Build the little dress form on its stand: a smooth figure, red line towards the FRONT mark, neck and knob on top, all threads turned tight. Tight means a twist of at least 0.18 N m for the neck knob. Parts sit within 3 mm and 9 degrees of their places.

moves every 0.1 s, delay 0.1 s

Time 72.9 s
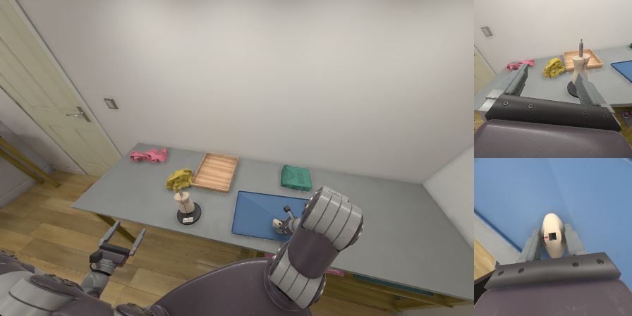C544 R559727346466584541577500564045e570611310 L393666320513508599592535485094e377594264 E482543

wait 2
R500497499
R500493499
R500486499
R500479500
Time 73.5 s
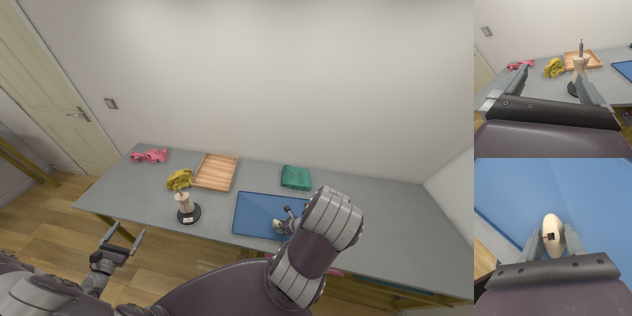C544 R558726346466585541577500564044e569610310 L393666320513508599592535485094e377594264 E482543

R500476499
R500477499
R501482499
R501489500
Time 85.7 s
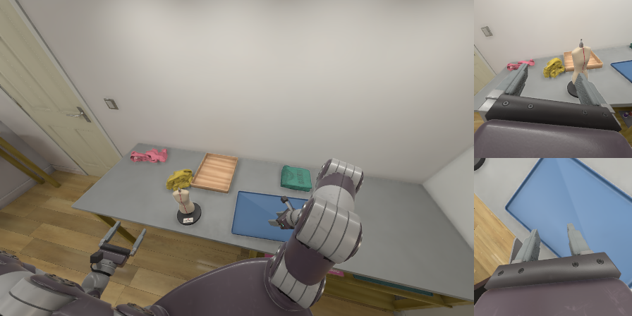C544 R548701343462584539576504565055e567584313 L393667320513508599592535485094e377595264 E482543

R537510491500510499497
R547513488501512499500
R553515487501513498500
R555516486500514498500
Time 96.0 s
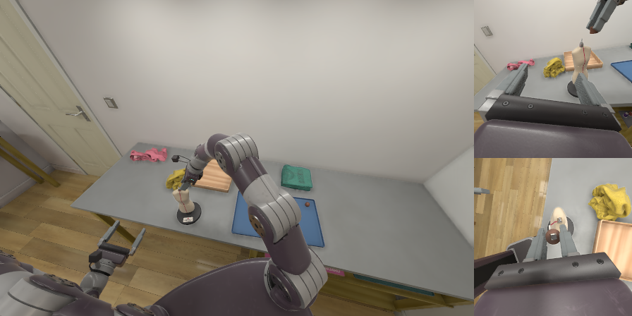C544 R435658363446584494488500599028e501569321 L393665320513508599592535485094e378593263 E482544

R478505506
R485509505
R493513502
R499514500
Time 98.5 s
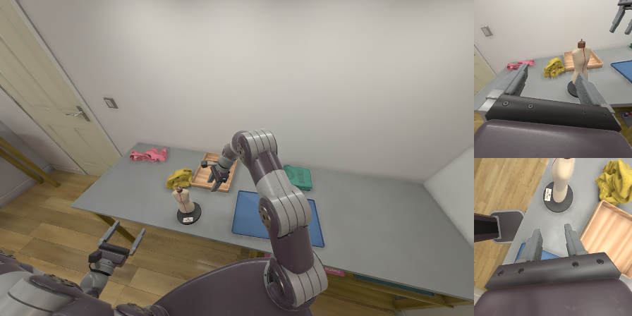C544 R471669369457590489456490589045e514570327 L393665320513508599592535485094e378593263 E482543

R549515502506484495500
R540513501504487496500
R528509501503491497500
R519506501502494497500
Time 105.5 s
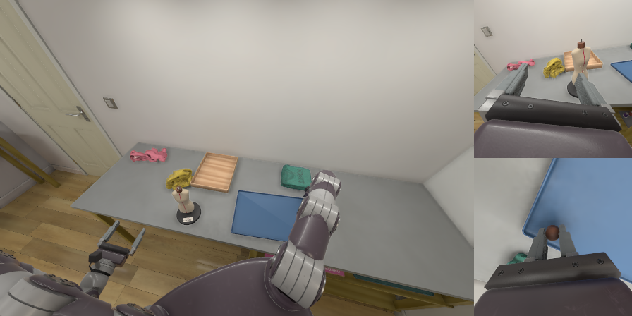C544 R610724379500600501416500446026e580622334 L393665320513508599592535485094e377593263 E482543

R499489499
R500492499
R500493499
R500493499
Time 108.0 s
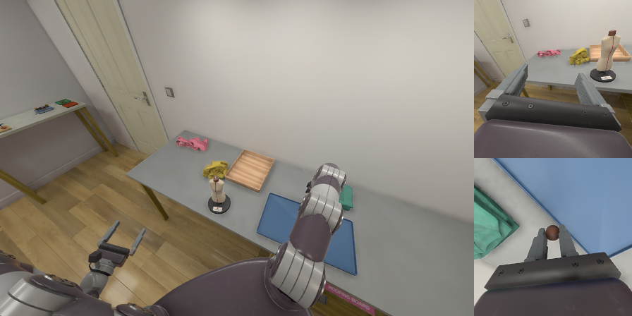C544 R610714379500600500416500446026e581612334 L393665320513508599592535485094e378593264 E482543

B513498546
B516497557
B517498560
B516498556
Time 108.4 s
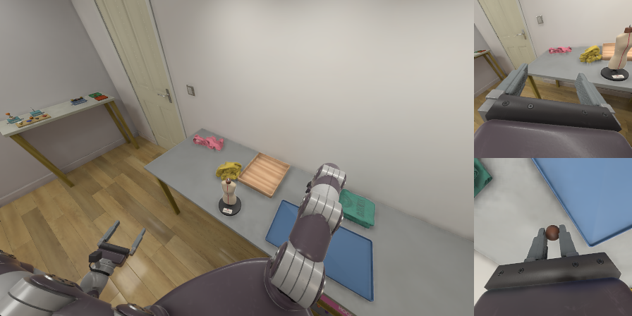C544 R609714379500600500416500446026e582612331 L393665320513508599592535485094e378593265 E482543

B512498544
B507498528
hold
hold
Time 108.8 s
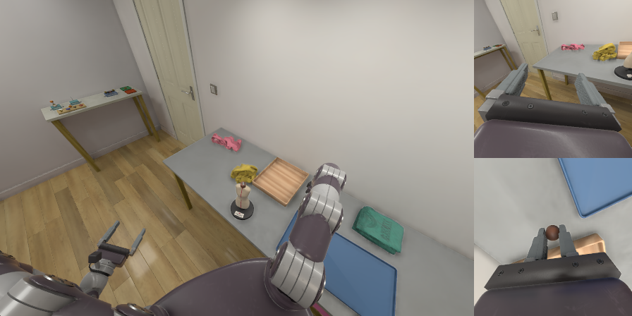C544 R610714378500600500416500446026e581612333 L393665319513508599592535485094e378593262 E482543

hold
hold
hold
E495501
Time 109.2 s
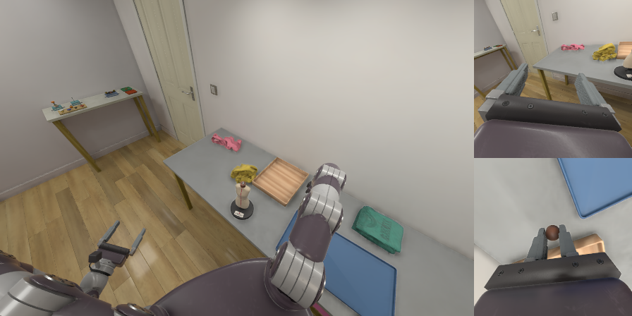C544 R609714379500600500416500446026e580612334 L393665320513508599592535485094e377593263 E482543

E474506
E442514
E411522
E392526
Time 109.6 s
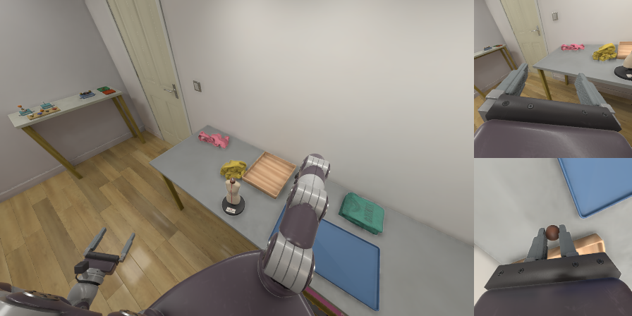C546 R595714388500600500421500438026e570612341 L385664310504508600593535494094e374593252 E477545

R500499499 E394526
E415521
E449513
hold
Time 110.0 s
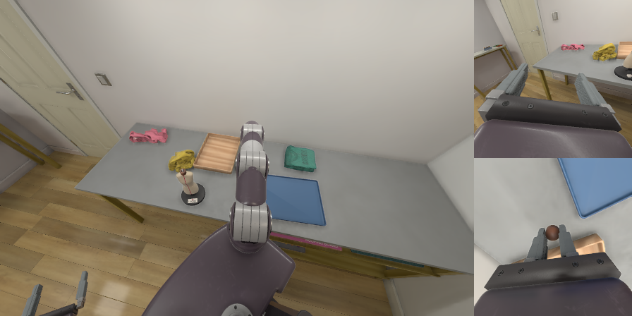C552 R513711415500600500458500409026e511609362 L360662250459508591586535536094e377590194 E450551

hold
hold
hold
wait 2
R498495496500497500500
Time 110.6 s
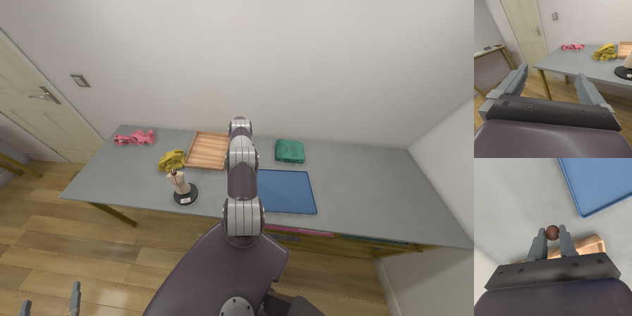C553 R503711415500600500462500407026e504609362 L359662243454508589584535541094e379590188 E447552

R494491493500493500500
R488485488500488500500
R484479485500485500500
R482476483500482500500
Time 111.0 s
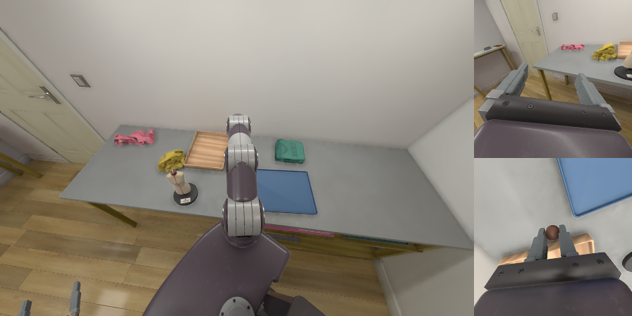C553 R499707412500600500475500403026e503603361 L359661243454508588584535541094e379590188 E447552

R481476482500481500500
R481477482499481500500
R481478482499481500500
R481478483500481500500
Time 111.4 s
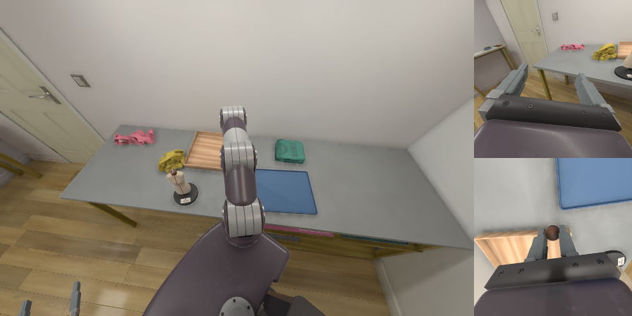C553 R491697405500600500502500400026e498591357 L359662243454508588584535541094e379590188 E447552

R481478482500482500500
R481479483499482500500
R483482484499483500500
R488487488499487501500
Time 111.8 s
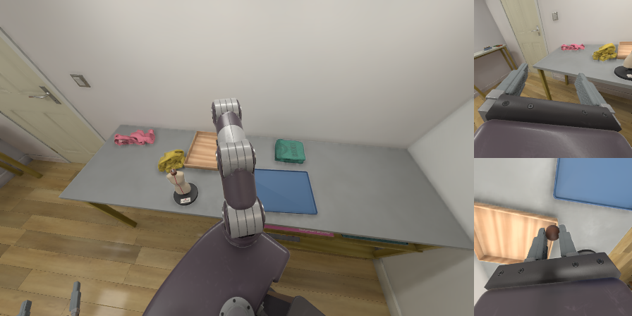C553 R483688398500600501529501404026e493581352 L359662243454508588584535541094e379590188 E447552

R492490491499491501500
R492491492499492500500
R490490491500491500500
R487487487500487500500
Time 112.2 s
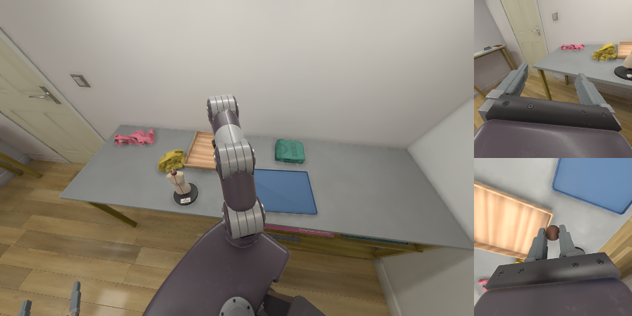C553 R478684394500600500543500410026e490576349 L359662243454508588584535541094e379590188 E447552

R483483484500483500500
R481483482500481500500
R482484482499481500500
R483485483499482500500
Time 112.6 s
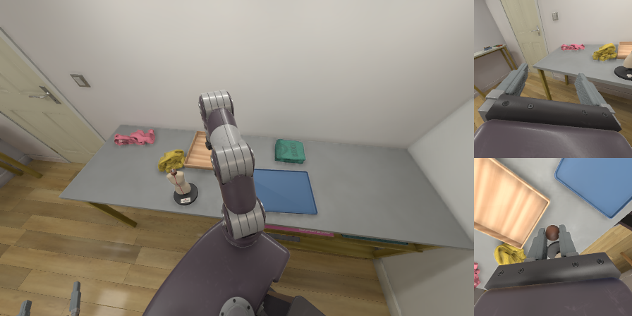C553 R471678387500600500564500423026e487570344 L359662243454508588584535541094e379590188 E447552

R484487485500484501500
R488490489500488501500
R492493492499492500500
R492493492499492500500
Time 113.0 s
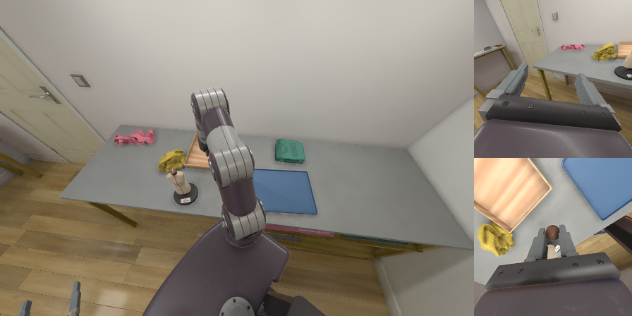C553 R465673382500600500579500439026e484565338 L359662243454508589584535541094e379590188 E447552

R489491490500489500500
R485489486500485500500
R482488483500482500500
R482487482500481501500
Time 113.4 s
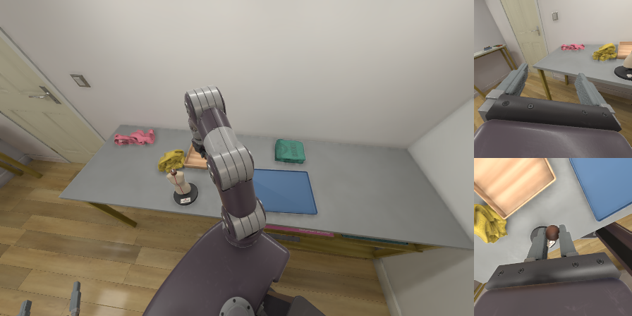C553 R459669377500600500589500455026e481562335 L359662243454508588584535541094e379590188 E447552

R482488483499482501500
R484490485499484500500
R486492487500486500500
R490494490500489500500
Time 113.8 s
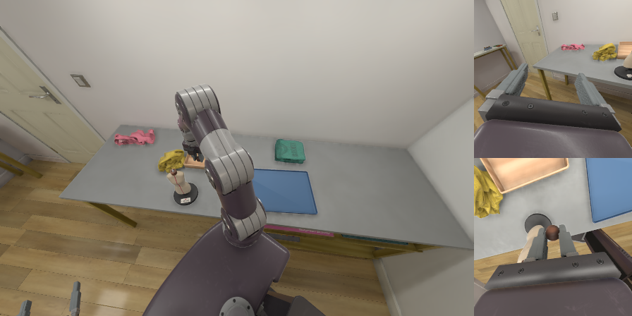C553 R451665370500600500598500479026e478559329 L359662243454508588584535541094e379590188 E447552

R493496492500492500500
R491495491500490501500
R487493487499486501500
R483492484499483500500
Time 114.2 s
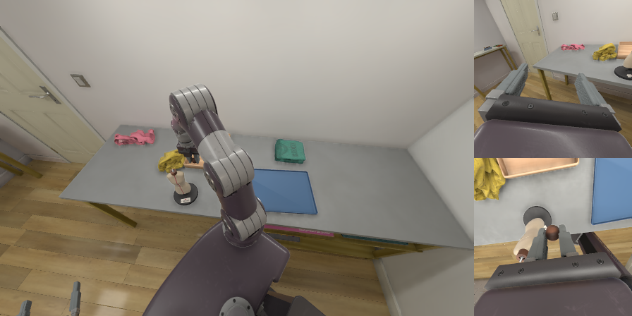C553 R447662366500600500600500495026e476557326 L359662243454508589584535541094e379590188 E447552

R482492483500482500500
R481493483500481500500
R482493483500481500500
R482493483500481501500
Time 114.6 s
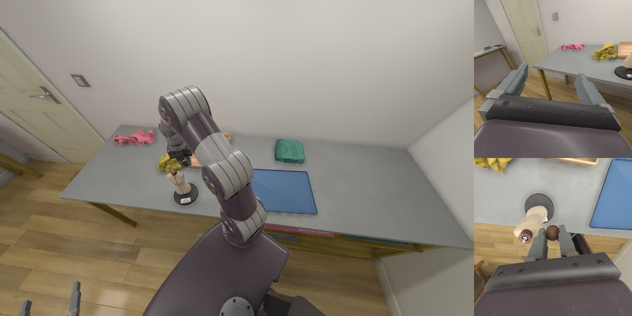C553 R438660359501600500597499522026e473555322 L359662243454508588584535541094e379590188 E447552

R482494483499482501500
R482495483499482500500
R482495484500482500500
R487496488500486501500
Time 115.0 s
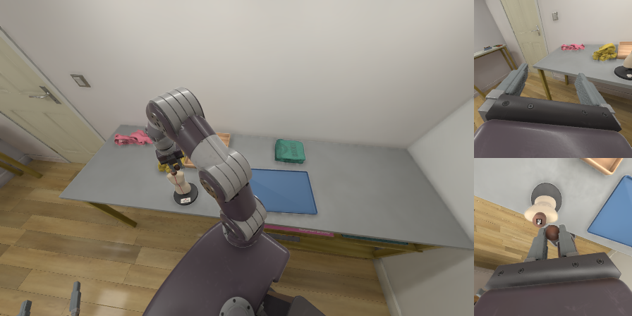C553 R430657352501600500588499548026e470555317 L359662243454508588584535541094e379590188 E447552

R493497492500492501500
R497498495499496500500
R499498498499497500500
R500499500
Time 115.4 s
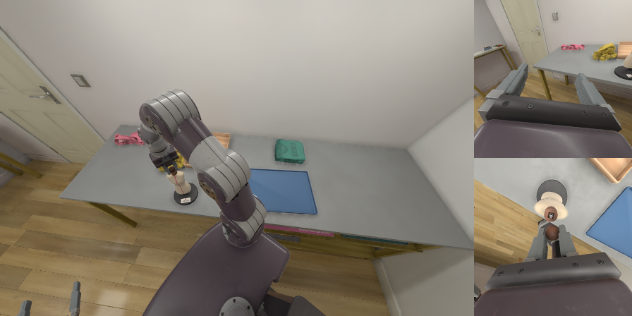C553 R427656349501600500581500558026e468554315 L359662243454508589584535541094e379590188 E447552

hold
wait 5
R502500500
hold
hold
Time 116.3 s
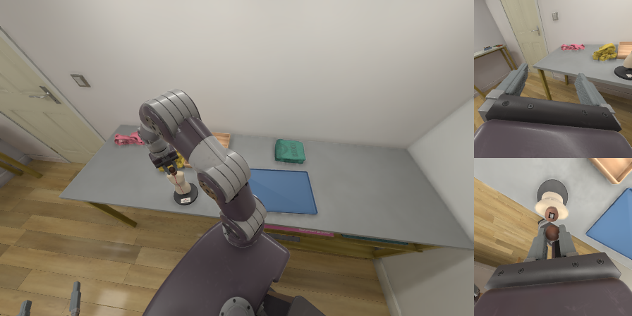C553 R427657348500600500581500559026e468555315 L359662243454508589584535541094e379590188 E447552

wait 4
R500500503
R498501506
R496502508
R496503509
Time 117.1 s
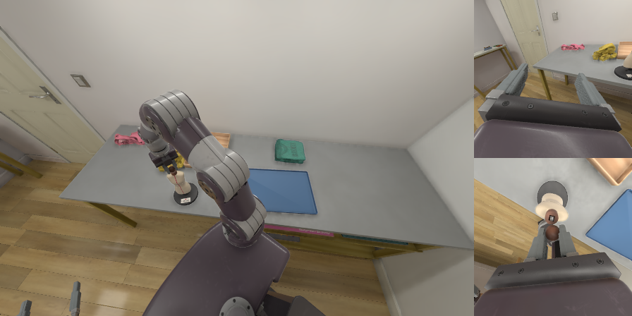C553 R426657350500600499581500559026e467555316 L359662243454508589584535541094e379590188 E447552

R497503507
R499503505
R500503503
R501504501
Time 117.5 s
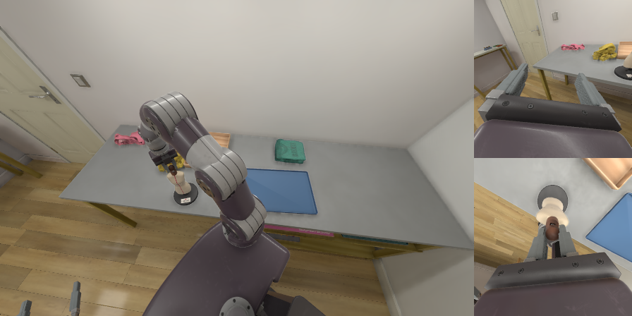C553 R424659353500600499581500559026e466558318 L359662243454508589584535541094e379590188 E447552

R501504500
R501504500
R501505500
R501506500
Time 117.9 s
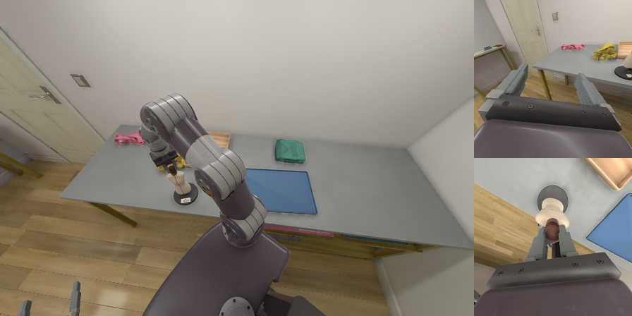C553 R424661353500600499581500559026e465559319 L359662243454508589584535541094e379590188 E447552

hold
hold
hold
R502502500500523500500
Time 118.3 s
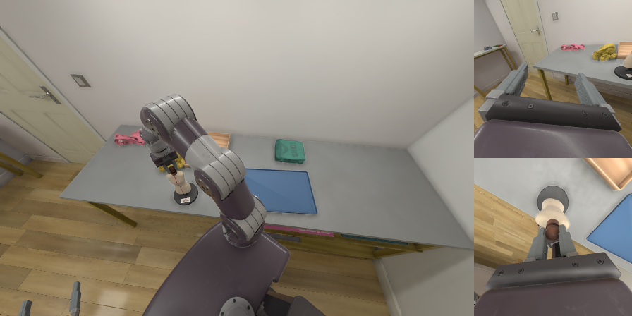C553 R424662353500600500581500559026e464559320 L359662243454508589584535541094e379590188 E447552

R502502500500546500500
R502502500500556500500
R502502500500557500500
R503502500500557500500
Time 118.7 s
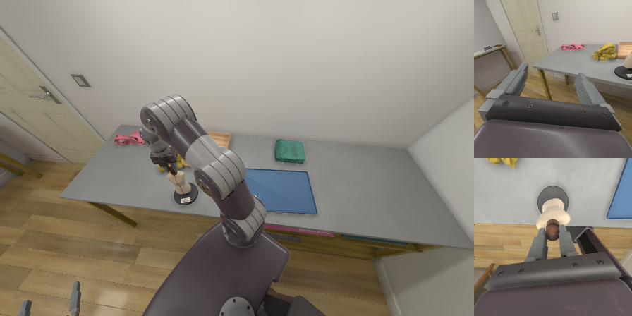C553 R424662353500600500600500499026e465559320 L359662243454508589584535541094e379590188 E447552

R503502500499557501500
R503502499499556501500
R503502499499556500500
R503502499499557499500
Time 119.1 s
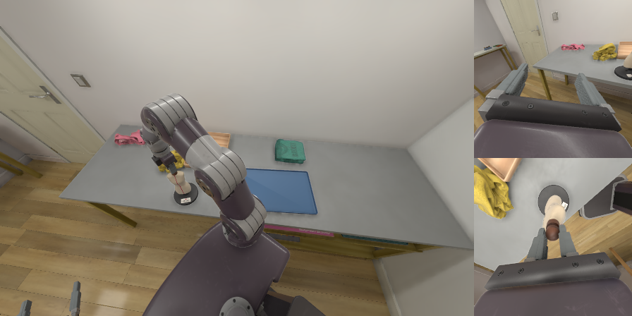C553 R423662353498600500567501426026e465559319 L359662243454508589584535541094e379590188 E447552

R504502499499557499500
R504502498499556500500
R504502498499556500500
R504502498499557500500
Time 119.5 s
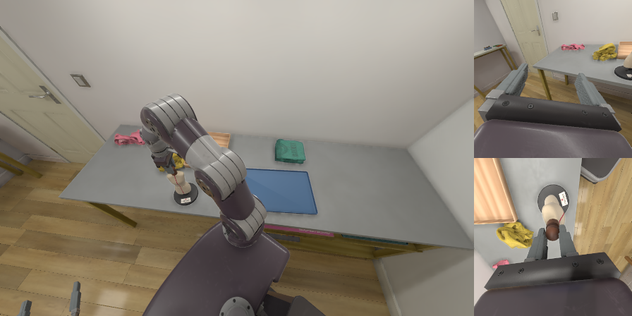C553 R423662353498600501490501400026e465559319 L359662243454508589584535541094e380590188 E447552

R503502497499557500500
R503502497498557500500
R503502497498556500500
R503502497498556500500
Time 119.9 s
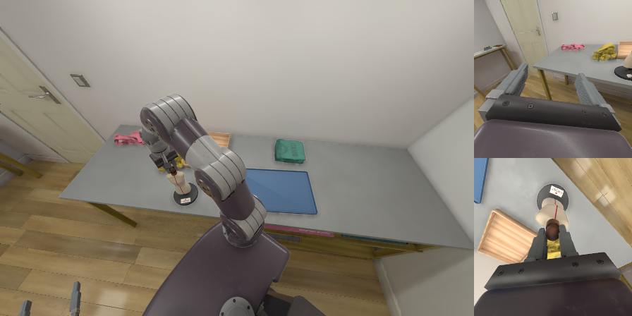C553 R423662353499600502420500440026e465559318 L359662243454508589584535541094e379590188 E447552

R503502497499557500500
R502502497499557500500
R502502497499557500500
R502502497499557501500
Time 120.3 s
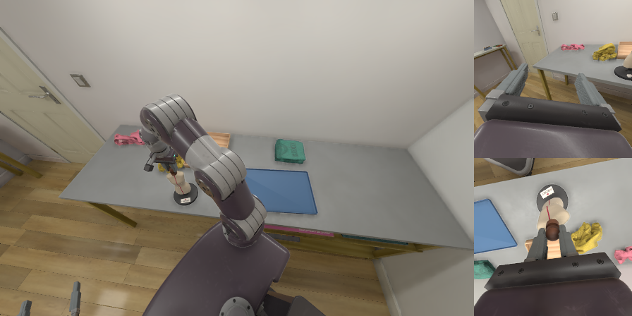C553 R423662354500600502402499519026e464559319 L359662243454508589584535541094e379590188 E447552

R501502497499556501500
R501502498499556501500
R501502498499557501500
R501502498499557501500
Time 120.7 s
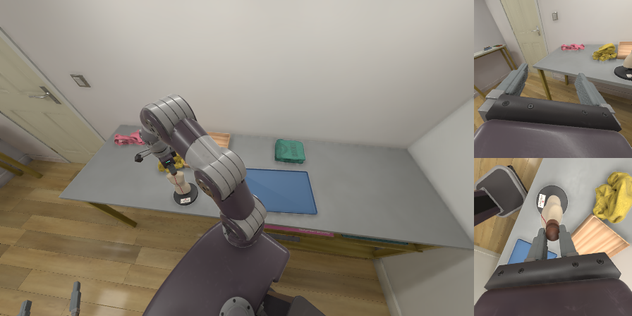C553 R423662354500600502448499585026e464559319 L359662243454508589584535541094e379590188 E447552

R501502498499557501500
R501502498499556500500
R501502499499552500500
R501502499499533500500
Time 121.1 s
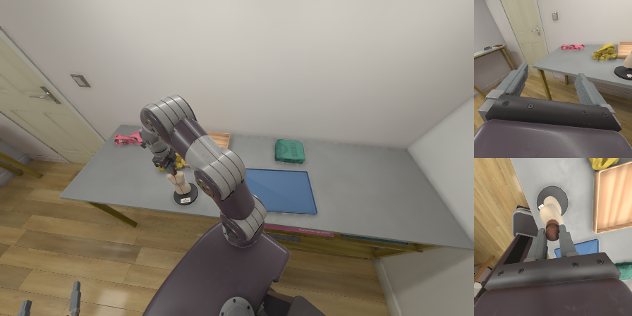C553 R423662353500600501528499596026e464560319 L359662243454508589584535541094e379590188 E447552

R501501499500513501500
hold
hold
R501501499499497500508
